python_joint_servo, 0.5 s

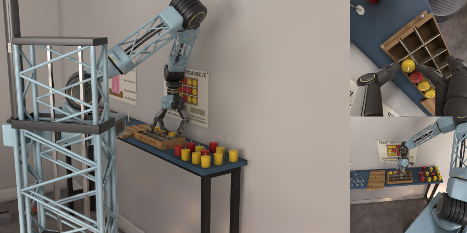R joints 64 51 58 117 -59 49 -74, 599 -194 65, -1 2 -100, -21 98 3, 43, tips 0 -35 175, 30 100 173, 0 31 178, -30 101 173. Torso joints 495. Camera -1497 -778 609, 94 26 -22, 26 -97 0
arm.servo_j([1.119, 0.898, 1.005, 2.037, -1.027, 0.858, -1.283])
arm.gripper.move(0.043)
arm.move_thumb(0.000, -0.035, 0.175)
arm.move_index(0.030, 0.100, 0.173)
arm.move_middle(0.000, 0.031, 0.178)
arm.move_ring(-0.030, 0.101, 0.173)
torso.move(0.495)

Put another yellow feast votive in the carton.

arm.servo_j([1.326, 0.806, 1.074, 2.170, -0.998, 0.832, -1.379])
arm.gripper.move(0.047)
arm.move_thumb(0.000, -0.037, 0.175)
arm.move_index(0.030, 0.124, 0.157)
arm.move_middle(0.000, 0.034, 0.178)
arm.move_ring(-0.030, 0.124, 0.158)
